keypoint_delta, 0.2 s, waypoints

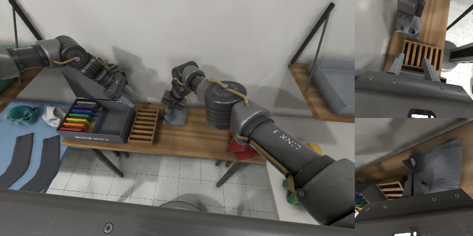R -48 640 504, -33 94 10, 91 35 -22, 2. L -201 519 471, 57 82 -5, -10 0 -100, 50. Base. Head 6 54. Camera 678, 0 81 58, 100 0 0

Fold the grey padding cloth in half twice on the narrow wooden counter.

R500500500504502499496499501 L500499500501501501501501501 B500500500 E501499
